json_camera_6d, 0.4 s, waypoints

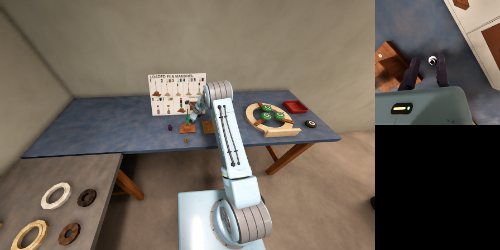R 26 -56 947, -44 48 76, 36 -68 64, 36. Camera 1507, 0 -67 -74
{"arm": {"position": [0.026, -0.056, 0.947], "rotation": [-0.823, -0.555, -0.122, 0.363, -0.679, 0.638], "gripper": 0.036}}

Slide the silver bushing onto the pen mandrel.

{"arm": {"position": [0.026, -0.056, 0.947], "rotation": [-0.822, -0.556, -0.122, 0.365, -0.678, 0.638], "gripper": 0.000}}
